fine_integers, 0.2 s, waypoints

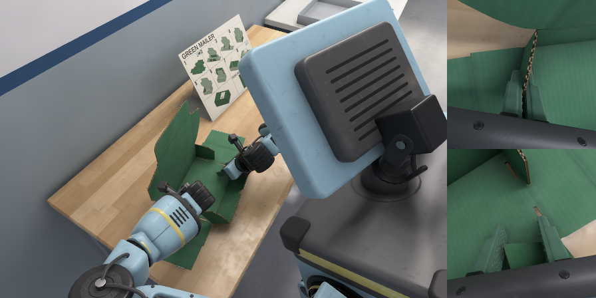R 530 -95 23, 62 1 -78, 1 -100 0, 40. L 527 136 38, 48 1 -88, 1 -100 0, 2. Base. Camera 134 380 834, 42 -51 -75, -77 -64 0
52965,-9533,2319,-29595,-169,-10337,4024,52697,13571,3774,-30385,-219,-7762,223,0,0,0

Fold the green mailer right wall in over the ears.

52975,-9535,2299,-29585,-156,-10357,24,52714,13534,3769,-30425,-199,-7823,22,1,-18,0
